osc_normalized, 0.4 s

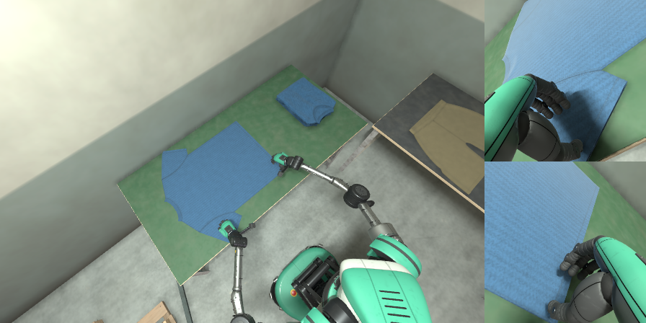R 731 -243 46, 0 0 -100, 100 0 0, 45, tips 15 17 124, 21 77 125, 4 77 125, -12 78 122, -28 80 109. L 624 220 38, 0 2 -100, -100 0 0, 46, tips 15 -17 124, 21 -77 125, 4 -77 125, -12 -78 122, -27 -80 110. Base. Camera 400 253 1366, 34 -24 -91, -64 -76 -4

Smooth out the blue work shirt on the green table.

[0.010, 0.009, -0.052, -0.001, -0.031, 0.000, 0.06, 0.000, 0.000, 0.000, 0.000, 0.000, 0.000, 0.000, 0.000, 0.000, 0.000, 0.000, 0.000, 0.000, 0.000, 0.000, 0.031, 0.002, -0.049, 0.003, -0.041, 0.000, 0.05, 0.000, 0.000, 0.000, 0.000, 0.000, 0.000, 0.000, 0.000, 0.000, 0.000, 0.000, 0.000, 0.000, 0.000, 0.000, 0.000, 0.000, 0.000]
